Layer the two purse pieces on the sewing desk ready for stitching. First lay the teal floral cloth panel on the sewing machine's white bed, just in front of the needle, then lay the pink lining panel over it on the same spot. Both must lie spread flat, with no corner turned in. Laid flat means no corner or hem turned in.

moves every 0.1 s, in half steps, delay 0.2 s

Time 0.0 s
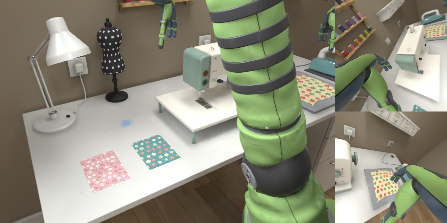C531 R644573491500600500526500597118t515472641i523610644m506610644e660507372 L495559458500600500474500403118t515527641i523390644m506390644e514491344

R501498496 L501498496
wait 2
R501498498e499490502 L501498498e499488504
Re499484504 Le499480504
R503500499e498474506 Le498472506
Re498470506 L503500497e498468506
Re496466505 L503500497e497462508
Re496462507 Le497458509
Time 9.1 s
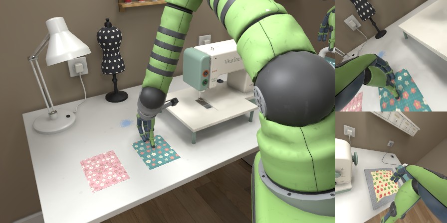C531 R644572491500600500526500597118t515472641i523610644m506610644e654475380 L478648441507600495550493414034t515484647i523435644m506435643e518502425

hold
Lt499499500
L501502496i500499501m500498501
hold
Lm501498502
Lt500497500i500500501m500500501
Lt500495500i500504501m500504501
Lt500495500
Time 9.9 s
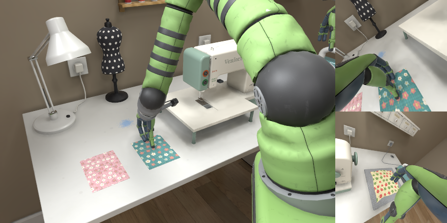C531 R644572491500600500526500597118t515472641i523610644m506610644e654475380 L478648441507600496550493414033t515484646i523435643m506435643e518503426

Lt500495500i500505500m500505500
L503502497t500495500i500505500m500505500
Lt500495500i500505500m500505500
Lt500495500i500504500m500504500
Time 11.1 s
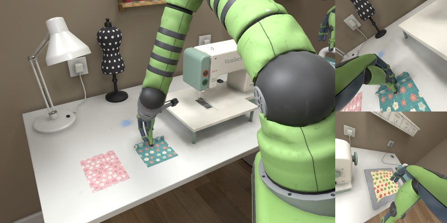C531 R644572491500600500526500597118t515472641i523610644m506610644e654475380 L478648441507600495550492414004t515470646i523452644m506451643e518503426

Lt500495499i500505500m500504500
Lt500501500i500504500m500505500
Lt500498500i499502499m500501500
Lt501491499i498505497m500502498
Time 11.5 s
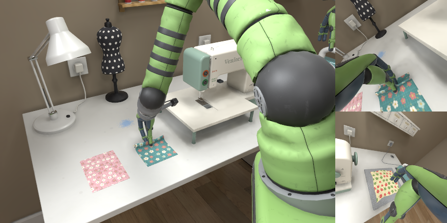C531 R644572491500600500526500597118t515472641i523610644m506610644e654475380 L478648441507600496550493414000t515468646i524455645m506455644e518503426

Lt501485499i498508496m500503497
Lt502482498i497510495m500505497
hold
hold
hold
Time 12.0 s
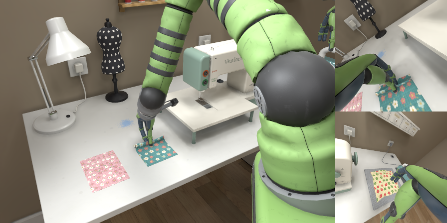C531 R644572491500600500526500597118t515472641i523610644m506610644e654475380 L478648441507600495550493414000t515467646i524455644m506455644e518503426

hold
L504482493
L508462488
L510434482
L515412475e530422462
L518396472
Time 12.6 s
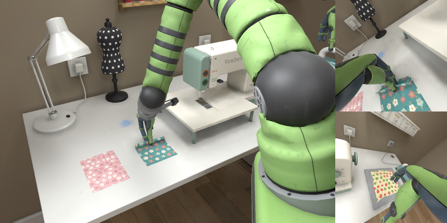C531 R644573491500600500526500597118t515472641i523610644m506610644e654475380 L479646440507600495550492414000t514467646i523455644m507455644e519501425

L520388471
L525392477500504500500
L531406483500510500500
L528432491500522500500
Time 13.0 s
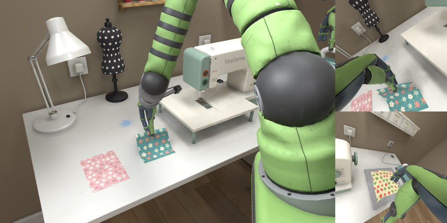C531 R644572491500600500526500597118t515472641i523610644m506610644e654475380 L481632437507600496550493414000t514467646i523455644m507455644e523488418

L524458498500534500500e479458449
L518476502500544500500
L515486505501550498500
L515488505501552498500
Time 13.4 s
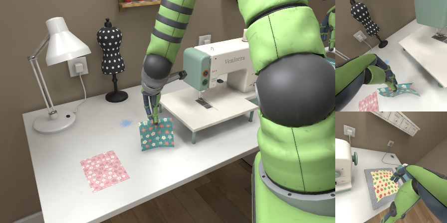C531 R644572491500600500526500597118t515472641i523610644m506610644e654475380 L485620435506600495542493409000t514467646i523455644m507455644e524475407

L517490506503552499500
L519492506503552499500
L519494506502554501500
L518496508500554500500
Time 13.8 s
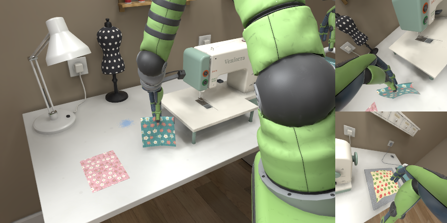C531 R644572491500600500526500597118t515472641i523610644m506610644e654475380 L487618436505600494516493402000t514467646i523455644m507455644e518474403

L520496509500554500500
L520496509501552498500e485508501
L520496509503552499500e483508501
L520496509503552499500
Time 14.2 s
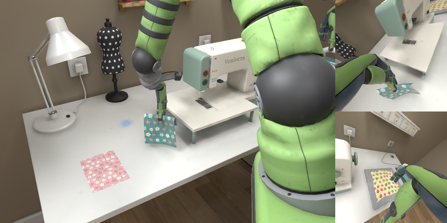C531 R644572491500600500526500597118t515472641i523610644m506610644e654475380 L490618438503600493488494401000t514466646i523455644m507455644e516474402

L520496509502552501500
L522498510500552500500
L522498510500552500500
L522498510501554498500
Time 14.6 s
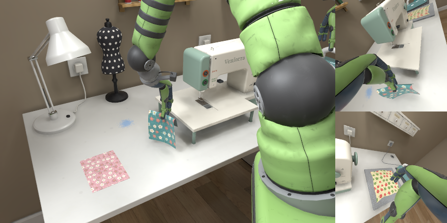C531 R644572491500600500526500597118t515472641i523610644m506610644e654475380 L492618439501600494461495408000t514466646i523455644m507455644e514475403

L522496510503554499500
L522496510503554499500
L520498509502552501500
L518498508500546500500
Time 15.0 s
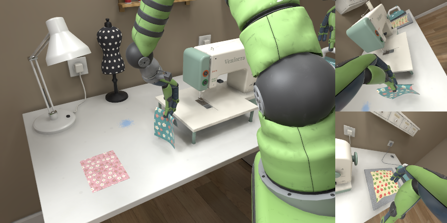C531 R644572491500600500526500597118t515472641i523610644m506610644e654475380 L496618441500600494437495422000t514466646i523455644m507454644e515477405

L515498507500540500500e514516522
L513496506500530500500e513512519
L509498503500522500500e511510516
hold
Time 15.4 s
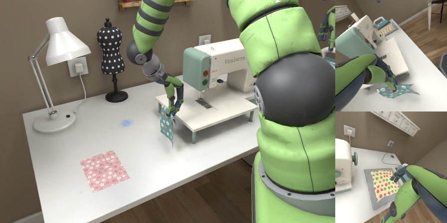C531 R644572491500600500526500597118t515472641i523610644m506610644e654475380 L498618443498600495419496441000t514466646i523455644m507454644e516479408

hold
hold
L503498497500502500500
hold
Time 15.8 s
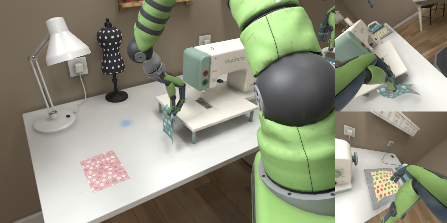C531 R644572491500600500526500597118t515472641i523610644m506610644e654475380 L499618444498600495414495449000t514466646i523455644m507454644e517480410

hold
L518496508504500493500
L538496519509500486500
L559496532514500477500
L573496541518500470500
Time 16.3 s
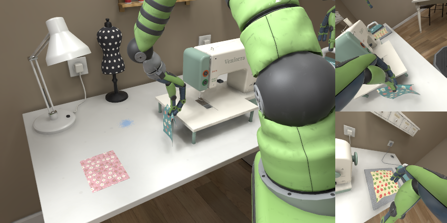C531 R644572491500600500526500597118t515472641i523610644m506610644e654475380 L500618444498600495414496450000t514466646i523455644m507454644e517480410

L581498546523500463500
L587498548527500463500
L591500550526500467500e488534523
L595498551523498474500e502528524
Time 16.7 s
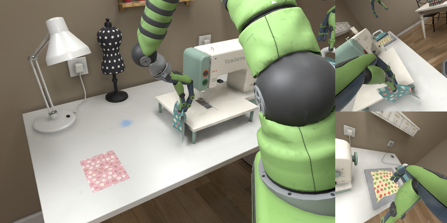C531 R644572491500600500526500597118t515472641i523610644m506610644e654475380 L510617450512599503414512450000t514466646i523455644m507454644e515483411

L600500553520498479500
L602500555518498483500
L600500555515498486500
L593502550515498488500
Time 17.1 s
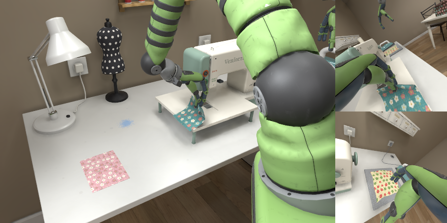C531 R644572491500600500526500597118t515472641i523610644m506610644e654475380 L525618459527595515418531452000t514466646i523455644m507454644e514487414

L576510538511498491500
L556520527510498495500
L535528516506498502500
L521528507501498509500
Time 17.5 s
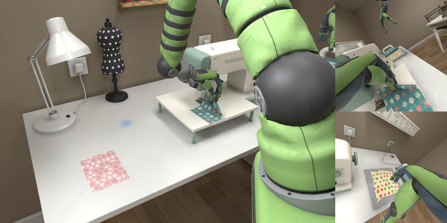C531 R644572491500600500526500597118t515472641i523610644m506610644e654475380 L540618467534591522421540454000t514466646i523455644m507454644e517490417

L510526501496498520500
L509524499491498527500
L507522498486498535500
L506518500481498538500
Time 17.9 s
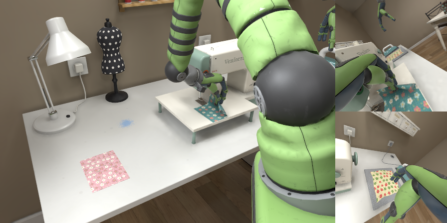C531 R644572491500600500526500597118t515472641i523610644m506610644e654475380 L544623469531592524420539454000t514466646i523455644m507454644e519492420

L506514500480498540500
L506510502480500535500
L506508500483500530500
L504506501485500525500e552490503
